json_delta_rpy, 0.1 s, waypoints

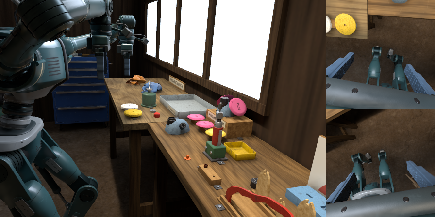R 310 -163 324, 0 0 -100, 0 -100 0, 110. L 389 142 287, 0 0 -100, 0 -100 0, 110. Base. Camera 395 -1031 466, 14 95 -29, 99 -13 4

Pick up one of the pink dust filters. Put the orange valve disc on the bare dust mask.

{"right": {"position": {"x": 2.7, "y": -0.1, "z": -0.9}, "rotation": {"roll": 0.0, "pitch": 0.2, "yaw": 0.0}}, "left": {"position": {"x": 2.5, "y": -0.1, "z": -1.2}, "rotation": {"roll": 0.0, "pitch": 0.2, "yaw": 0.0}}, "base": {"forward": 53.3, "left": -10.2, "turn_left": 4.3}}
